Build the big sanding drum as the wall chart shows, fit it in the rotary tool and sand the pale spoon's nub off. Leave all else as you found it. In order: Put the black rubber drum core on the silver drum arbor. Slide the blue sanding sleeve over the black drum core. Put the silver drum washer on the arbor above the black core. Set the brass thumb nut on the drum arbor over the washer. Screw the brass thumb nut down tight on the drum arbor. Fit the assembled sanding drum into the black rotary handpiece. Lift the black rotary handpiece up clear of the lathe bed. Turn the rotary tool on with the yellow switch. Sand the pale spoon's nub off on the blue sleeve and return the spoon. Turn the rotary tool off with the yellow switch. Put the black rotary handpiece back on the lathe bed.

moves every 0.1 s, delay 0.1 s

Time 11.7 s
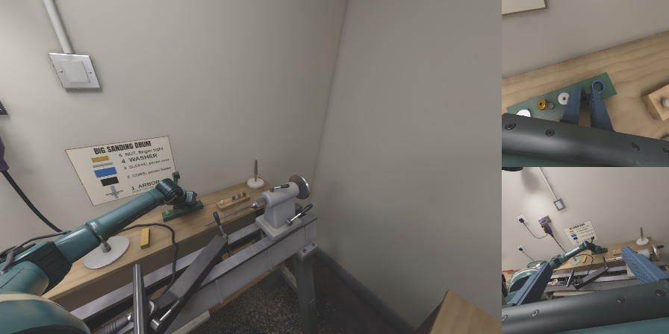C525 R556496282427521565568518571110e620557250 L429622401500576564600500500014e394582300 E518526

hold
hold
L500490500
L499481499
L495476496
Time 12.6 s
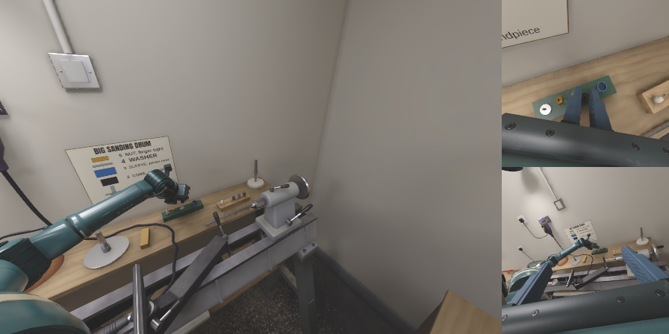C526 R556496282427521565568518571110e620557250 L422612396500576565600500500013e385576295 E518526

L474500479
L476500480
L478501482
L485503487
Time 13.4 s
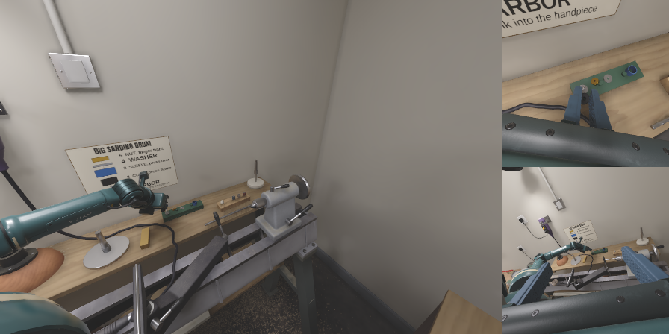C526 R556496282427521565568518571110e620557250 L409613385500576564600500500013e375563283 E518526

hold
L500501508499499500500
L499502514
L499503515
L499502512
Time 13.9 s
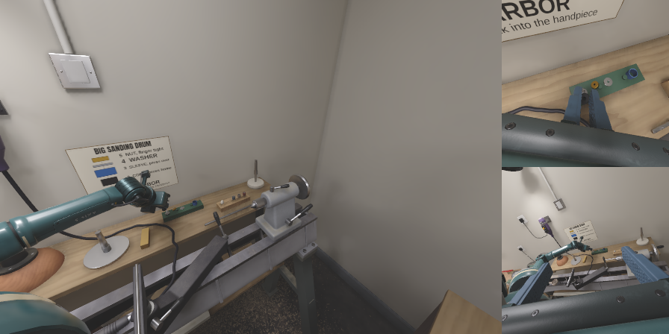C526 R556496282427521565568518571110e620557249 L409614389500577564600500501013e377568287 E518526

L500503507
L500505502
L500508500
L500510500
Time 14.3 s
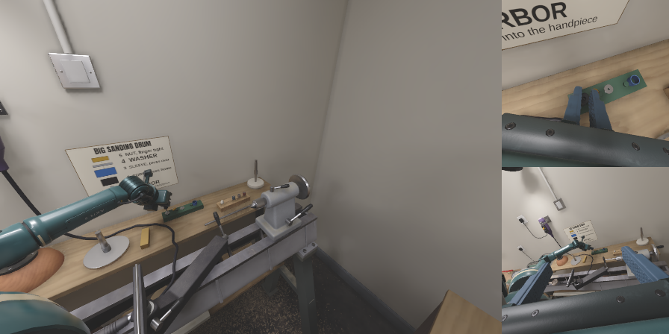C525 R556496282427521565568518571110e620557250 L409615392499577564600500501013e379570288 E518526

L500513500e501501501
L499513500
L499510500
L500509499
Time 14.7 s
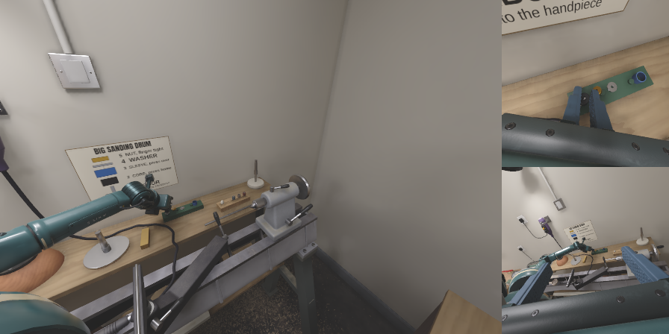C525 R556496282427521565568518571110e620557250 L408621392499577564600500501014e379571288 E518526

L500510500500500501500
L500512500
L500513500
hold
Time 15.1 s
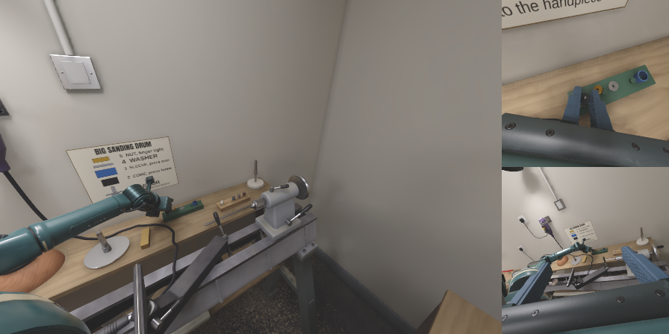C525 R556496282427520565568518571110e619557250 L408621392499576565600500501015e379571288 E518526

hold
L500510500
L500507500
L500504500
L500501500498500500510
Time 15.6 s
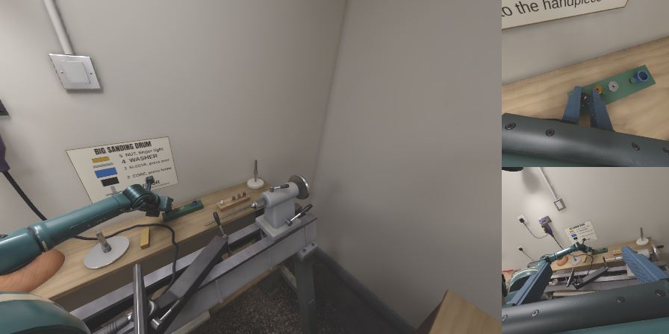C525 R556496282427521565568518571110e620557250 L408621392499576565600501501015e379571288 E518526

hold
hold
hold
L500497500
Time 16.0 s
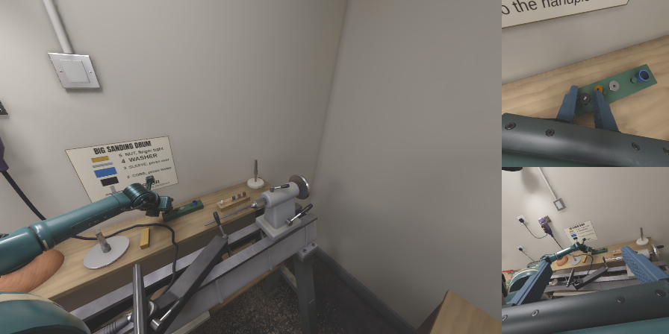C525 R556496282427521565568518571110e620557250 L409621391499577564600501501025e379571288 E518526

L500489500
L503480502500500500503
L514482510
L527491519
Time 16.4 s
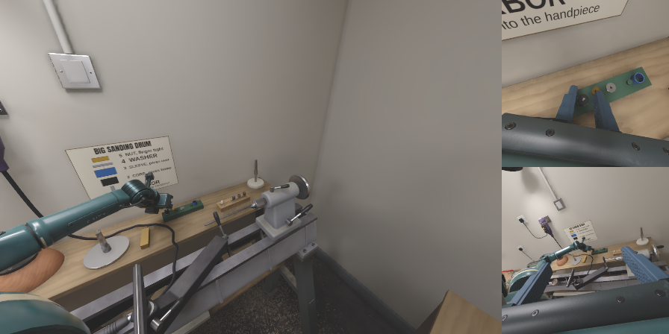C525 R556496282427521565568518571110e620557250 L411615393499577564600500501028e380571290 E518526

L535497524
L537498524
L536498523
L533500521
